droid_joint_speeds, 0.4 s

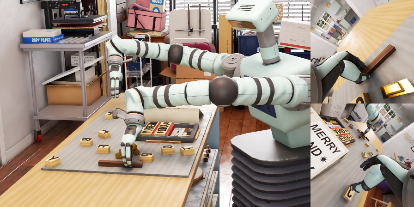R joints 82 83 -51 76 150 -94 -23, 580 -361 120, -1 0 -100, 43 90 0, 54, tips 13 6 105, 18 72 106, 4 72 105. L joints 110 35 -93 63 108 -113 148, 681 151 26, 0 0 -100, -50 -87 0, 13, tips 13 -26 105, 17 -51 106, 4 -52 106. Torso joints 146. Base. Camera 1063 1618 617, -30 -92 -26, -95 32 -3

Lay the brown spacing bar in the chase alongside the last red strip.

[0.00, 0.00, 0.00, 0.00, 0.00, 0.00, 0.00, 0.34, 0.000, 0.000, 0.000, 0.000, 0.000, 0.000, 0.000, 0.000, 0.000, 0.03, 0.01, 0.00, 0.02, 0.04, -0.04, 0.02, 1.00, 0.002, -0.021, -0.006, 0.000, 0.013, -0.005, 0.000, 0.013, -0.005, 0.000, 0.000, 0.000, 0.000]
